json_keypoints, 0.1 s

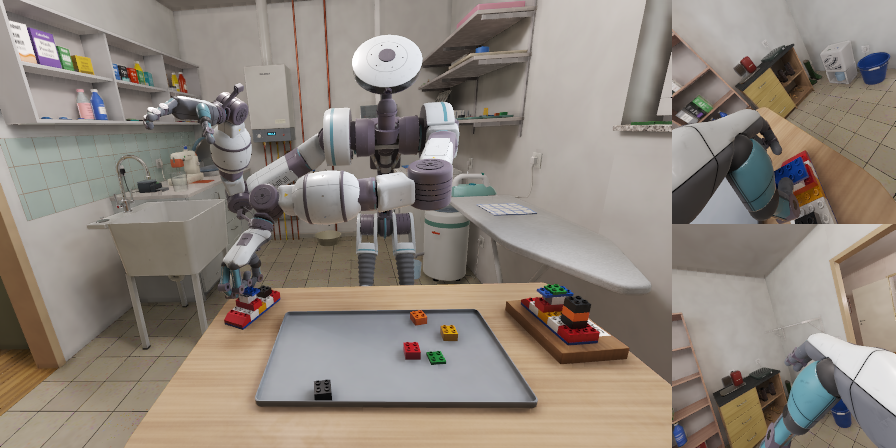R 567 -547 495, 82 20 -54, 45 -80 39, 119, tips 21 -14 152, 30 130 154, 6 130 155. L 668 -395 74, 4 1 -100, -96 29 -4, 27, tips 24 -25 133, 25 -90 135, 9 -55 93. Camera 1380 -53 482, -95 -12 -29, -11 99 -5
{"right": {"points": [468.5, -570.9, 559.9, 535.6, -491.6, 468.1, 598.1, -603.2, 522.5], "thumb": [21.3, -13.6, 151.9], "index": [29.9, 129.6, 153.6], "middle": [5.7, 130.3, 154.5]}, "left": {"points": [662.5, -396.6, 193.4, 645.5, -388.6, 72.6, 690.0, -402.0, 74.4], "thumb": [24.3, -25.2, 133.2], "index": [24.7, -89.6, 135.4], "middle": [8.7, -54.6, 92.7]}}

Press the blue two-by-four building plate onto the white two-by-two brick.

{"right": {"points": [469.1, -571.1, 559.6, 536.2, -491.7, 467.8, 598.6, -603.4, 522.1], "thumb": [21.2, -13.5, 151.9]}, "left": {"points": [662.6, -396.7, 190.7, 645.1, -388.4, 69.9, 690.7, -402.1, 71.7], "thumb": [24.6, -24.7, 133.8], "index": [24.8, -90.3, 134.9], "middle": [8.7, -54.6, 92.8]}}
